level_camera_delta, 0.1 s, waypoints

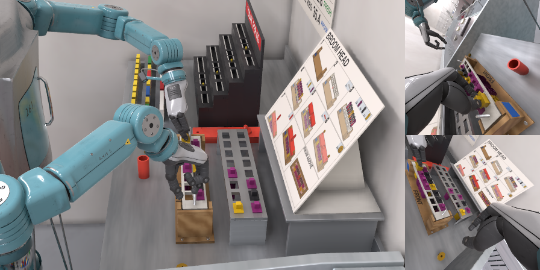R -20 696 922, 0 100 0, 88 0 48, 9, tips 15 30 124, 16 64 125, 6 44 74. L -34 779 1280, 30 95 2, -7 0 100, 2, tips 15 -34 124, 16 -57 126, 6 -45 63. Base. Camera 899, 1 52 85, 100 -2 0

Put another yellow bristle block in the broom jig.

R500500500500501500501t500499500i500501500m501500499 L500500500499499501498t501491497i501509497m500500500 B500501500
